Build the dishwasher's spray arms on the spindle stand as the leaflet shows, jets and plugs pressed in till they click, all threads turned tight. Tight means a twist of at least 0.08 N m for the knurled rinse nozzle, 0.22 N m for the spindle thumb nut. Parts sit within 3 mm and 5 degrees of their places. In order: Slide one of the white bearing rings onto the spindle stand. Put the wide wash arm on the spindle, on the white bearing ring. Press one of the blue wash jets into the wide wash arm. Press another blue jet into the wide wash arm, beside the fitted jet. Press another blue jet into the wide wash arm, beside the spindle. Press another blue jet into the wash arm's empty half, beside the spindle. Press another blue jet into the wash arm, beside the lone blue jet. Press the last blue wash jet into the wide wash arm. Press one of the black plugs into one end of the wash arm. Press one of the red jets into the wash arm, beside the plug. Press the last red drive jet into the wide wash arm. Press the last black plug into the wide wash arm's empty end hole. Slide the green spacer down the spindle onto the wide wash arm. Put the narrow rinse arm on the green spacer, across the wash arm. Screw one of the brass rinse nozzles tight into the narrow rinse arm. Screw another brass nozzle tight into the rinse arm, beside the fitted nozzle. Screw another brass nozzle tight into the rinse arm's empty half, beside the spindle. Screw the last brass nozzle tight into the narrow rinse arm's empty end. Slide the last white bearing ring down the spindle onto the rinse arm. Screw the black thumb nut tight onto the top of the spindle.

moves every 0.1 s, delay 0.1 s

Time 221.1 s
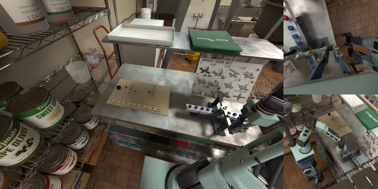C548 R624630311500600500466500406017e572504268

R499500501500554500500
R500500501500555500500
R500500501500554500500
R500500501500554500500e496499504
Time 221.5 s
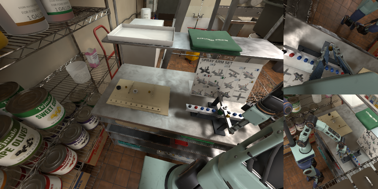C548 R624630311500600500407500462017e570504271

R500500501500554500500
R500500501500551500500
R500500501500532500500
hold
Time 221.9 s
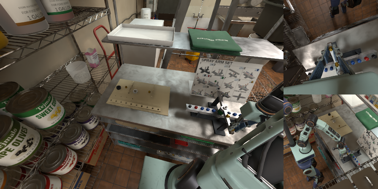C548 R624630311500600500407500537017e568504274

hold
hold
R500500501500500500510
R500500501500500500508
hold
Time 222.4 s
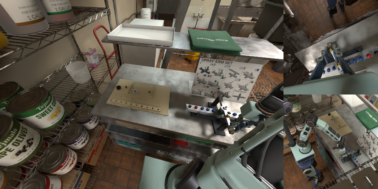C548 R624630311500600500409500541017e568504274

hold
R500500499500487500500
R500500500500466500500
R500500500500452500500
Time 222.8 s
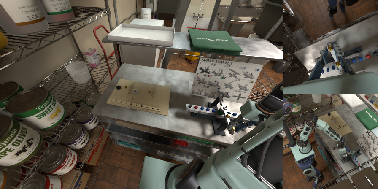C548 R624630312500600500406500533025e568504274

R500500500500447500500
R500500499500447500500e506499491
R500500500500447500500
R500500500500447500500
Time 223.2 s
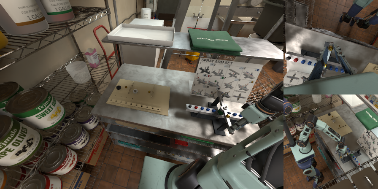C548 R624630311500600499409500459025e570504271

R500500500500447500500
R500500500500447500500
R500501500500447500500
R500501500500448500500e507501491
